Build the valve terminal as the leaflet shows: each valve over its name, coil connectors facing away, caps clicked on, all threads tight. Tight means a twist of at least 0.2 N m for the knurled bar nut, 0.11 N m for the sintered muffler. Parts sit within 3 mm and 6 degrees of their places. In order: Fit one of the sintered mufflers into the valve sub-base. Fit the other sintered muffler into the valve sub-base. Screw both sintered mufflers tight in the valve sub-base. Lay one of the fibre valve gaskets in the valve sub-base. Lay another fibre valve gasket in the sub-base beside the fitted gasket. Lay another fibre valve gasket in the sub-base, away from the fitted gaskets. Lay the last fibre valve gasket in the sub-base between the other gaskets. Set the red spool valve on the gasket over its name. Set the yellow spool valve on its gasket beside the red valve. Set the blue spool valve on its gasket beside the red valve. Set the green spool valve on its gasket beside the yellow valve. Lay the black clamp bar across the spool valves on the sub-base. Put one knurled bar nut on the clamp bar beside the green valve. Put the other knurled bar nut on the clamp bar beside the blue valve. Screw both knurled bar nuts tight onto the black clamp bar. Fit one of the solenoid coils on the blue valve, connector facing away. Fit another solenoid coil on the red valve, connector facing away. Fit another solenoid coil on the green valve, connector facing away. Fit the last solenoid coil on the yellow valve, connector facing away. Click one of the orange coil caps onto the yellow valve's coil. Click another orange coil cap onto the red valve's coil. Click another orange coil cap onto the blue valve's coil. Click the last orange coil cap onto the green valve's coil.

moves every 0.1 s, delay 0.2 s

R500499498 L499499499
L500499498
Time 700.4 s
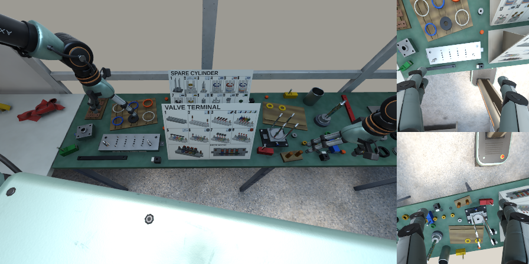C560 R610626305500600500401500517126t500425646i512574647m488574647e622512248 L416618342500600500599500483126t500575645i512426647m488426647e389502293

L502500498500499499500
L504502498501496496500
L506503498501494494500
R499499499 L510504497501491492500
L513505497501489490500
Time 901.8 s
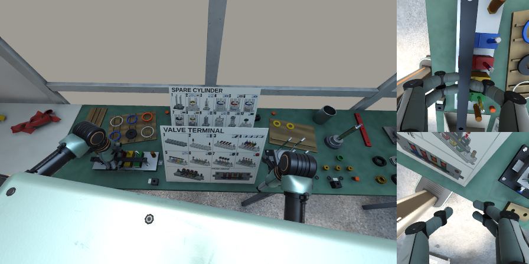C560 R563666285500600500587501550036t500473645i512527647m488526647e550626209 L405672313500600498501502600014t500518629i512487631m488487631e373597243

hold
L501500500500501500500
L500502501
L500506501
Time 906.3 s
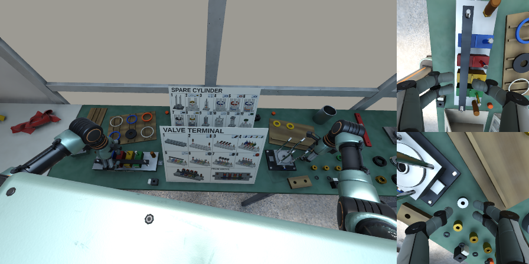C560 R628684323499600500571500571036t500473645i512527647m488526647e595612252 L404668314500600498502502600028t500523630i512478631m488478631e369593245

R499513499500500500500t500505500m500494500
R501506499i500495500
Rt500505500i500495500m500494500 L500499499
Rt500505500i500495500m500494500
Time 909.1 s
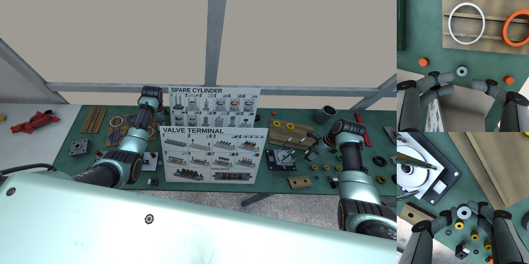C560 R628680322500600500571500570015t500484644i512516646m488515647e596612250 L447681366500600500481500598028t500523630i512478631m488478631e436617287

Lt500533516i500461516m500462516
Lt500543510i500457510m500457510
Lt500533503i500472503m500472503
Lt500519498i500484498m500483498
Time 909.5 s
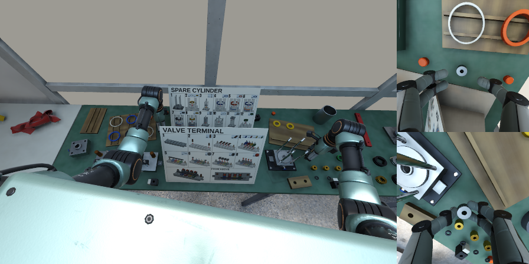C560 R628680322500600500571500570015t500484644i512516646m488515647e596612250 L447681366500600500481500598081t500548646i512450647m488450647e436617287

hold
Li500496499m500496499
Lt500497500i500503500m500503500
Lt500486500i500512500m500512500
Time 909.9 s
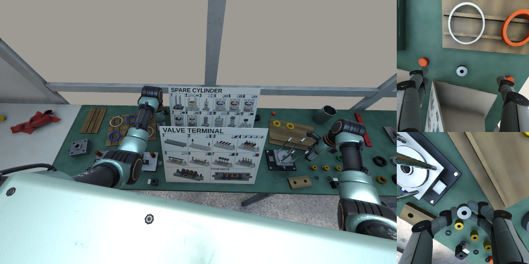C560 R628680322500600500571500570015t500484644i512516646m488515647e596612249 L447681366500600500481500598126t500574645i512427647m488427647e436617287

L499498499t500487500i500512500m500512500
Lt500490500i500511500m500511500
Lt500494500i500511500m500511500
Lt500495500i500511500m500511500
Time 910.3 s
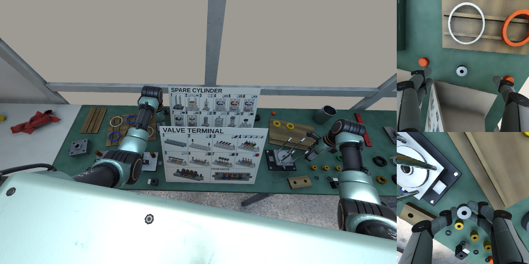C560 R628680322500600500571500570015t500484644i512516646m488515647e596612249 L447681366500600500481500598106t500562646i512438647m488438647e436617287

Lt500495500i500511500m500511500
Lt500494500i500511500m500511500
Lt500493500i500511500m500511500
Lt500492500i500511500m500511500
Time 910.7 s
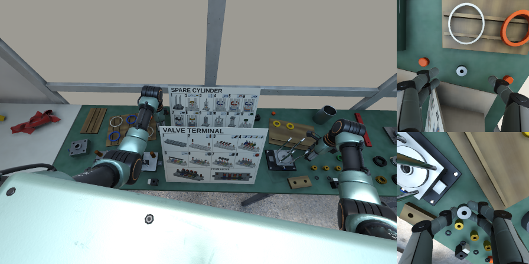C560 R628680322500600500571500570015t500484644i512516646m488515647e596612249 L447681366500600500481500598087t500555646i512451647m488451647e436617287

L499499498t500491500i500512500m500511500
Rt500523489m500478490 Lt500491500i500512500m500512500
Lt500491500i500511500m500512500
Lt500491500i500506500m500506500
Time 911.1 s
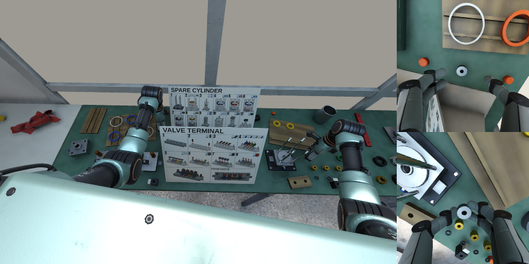C560 R628680322500600500571500570015t500484644i512516646m488515647e596612249 L447681366500600500481500598064t500546646i512465647m488464647e436617286

Lt500489500i500504500m500504500
Lt500488500
Lt500490498i500509498m500509498
Lt500496500i500501500m500501500
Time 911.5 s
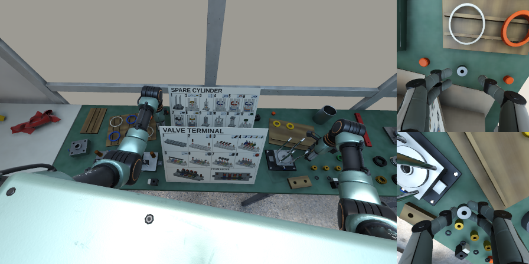C560 R628680322500600500571500570015t500484644i512516646m488515647e596612249 L447681366500600500481500598044t500534646i512473647m488473647e436617286

Lt500499500i500499500
hold
hold
L499509500
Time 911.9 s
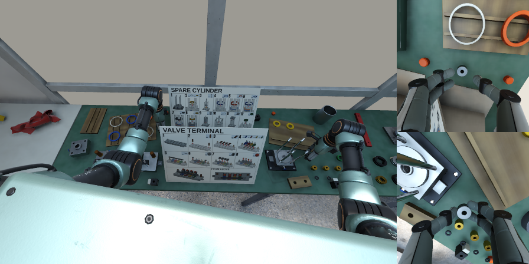C560 R628680322500600500571500570015t500484644i512516646m488515647e596612249 L446681366500600500481500598035t500528646i512475647m488475647e436617286

L500518500
L500522500
L500520499t500495500i500504500m500505500
L499514499i500505500m500506500
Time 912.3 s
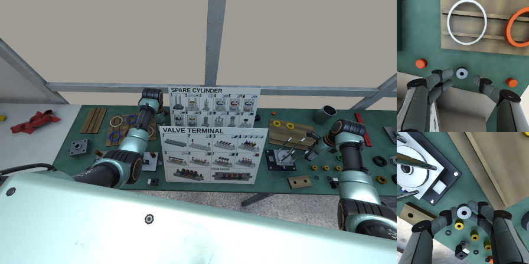C560 R628680322500600500571500570015t500484644i512516646m488515647e596612250 L447686366500600500481500598036t500528646i512474647m488474647e437617288

L499506499t500495500i500505500m500506500
Lt500495500i500505500m500506500
Lt500495500i500505500m500506500
Lt500495500i500505500m500506500
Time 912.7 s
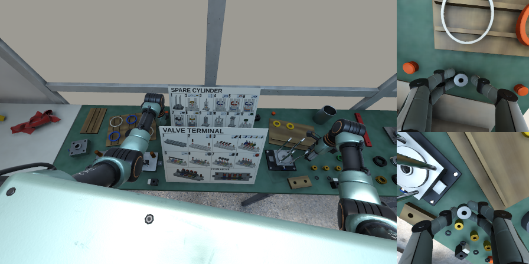C560 R628680322500600500571500570015t500484644i512516646m488515647e596612249 L447691366500600500481500598026t500522646i512479647m488480647e437616288

Lt500495500i500505500m500506500
R500497498 L499497499t500500499i500502500m500501499
R502487493500504500500 L499487501t500490496i500507497m500509496
R505477485500507500500 L497473505t500479491i500514494m500516493
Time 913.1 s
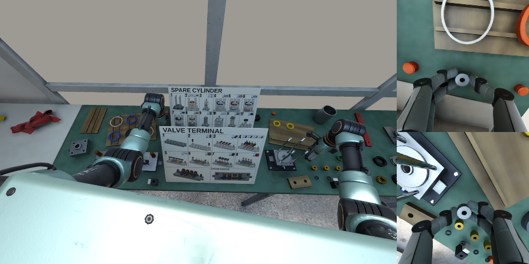C560 R628680322500600500571500570015t500484644i512516646m488515647e596612249 L447691366500600500481500598019t500519646i512483647m488484648e437616288

R508472470500502500500 L494462515t500472486i500520491m500521490
R509471456500495500500 L491457523t500474487i500519492m500521491
R509473450499494500500 L492462523
R508475450 L493471518
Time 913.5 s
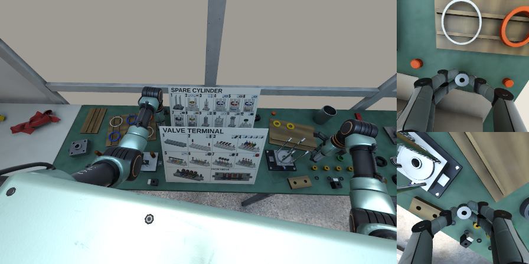C560 R630671313500600500574500568015t500484644i512516646m488515647e605608235 L445679371500600500481499598015t500517645i512484646m488485646e436613293

R506480460 L496485509
R504484469 L498494503
R502491483
hold
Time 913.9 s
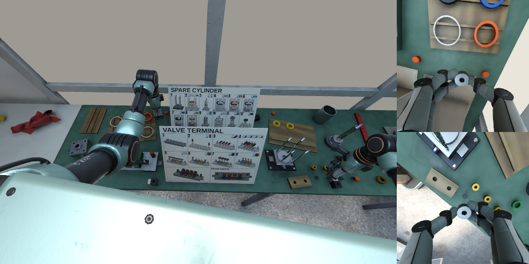C560 R633662295501600499571500571015t500484644i512516646m488515647e620592216 L443669378500600500481500598015t500516645i512484646m488485647e435609299

hold
hold
hold
hold
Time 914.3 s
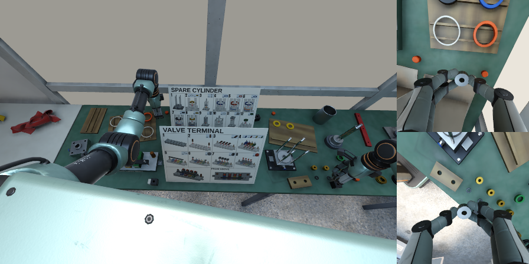C560 R634661292500600499571501571015t500484644i512516646m488515647e621589215 L443669378500600500481500598015t500516645i512484646m488485647e435609298

R499498497
hold
R498498498
hold
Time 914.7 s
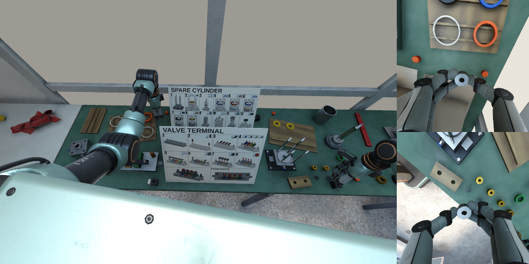C560 R634661292500600499571501571015t500484644i512516646m488515647e621589215 L443669378500600500481500598015t500516645i512484646m488485647e435609298

hold
hold
B499502500
B495507502
L498499498500500499500i500520491 B489514503
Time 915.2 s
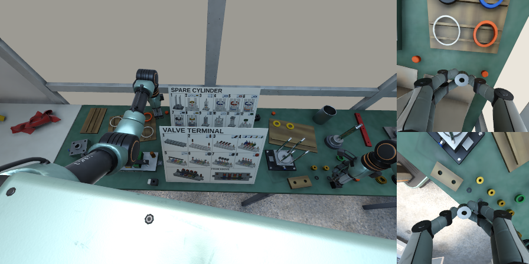C560 R634661292500600499571501570015t500484644i512516646m488515647e621589214 L443669378500600500481500598015t500516645i512484646m488485647e435609298

B483521505
L495498497 B477529507
B472535509
R498497498 B468542510
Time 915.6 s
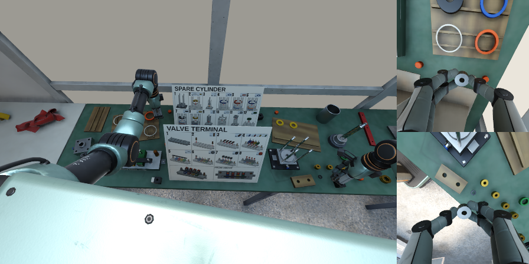C560 R633661291500600499571501570015t500484644i512516646m488515647e618588213 L442669377500600500481500598015t500516645i512484646m488485647e430609296

B464546511
B461550512
B459551513
B457554513
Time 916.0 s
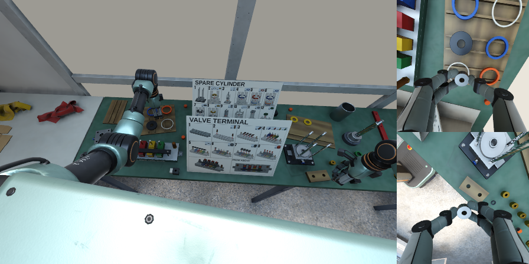C560 R634661292500600499571501571015t500484644i512516646m488515647e618588213 L442669377500600500481500598015t500516645i512484646m488485647e431609296

B456555513
B458553513
Rt500522490i500480491m500477489 B459552513
B460551513
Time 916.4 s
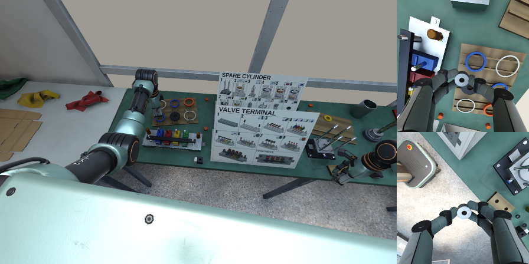C560 R634660292500600499571501571015t500484644i512516646m488515647e619588214 L443669378500600500481500598015t500516645i512484646m488485647e431609296

B462548512
B465544511
B470539509
B475533508
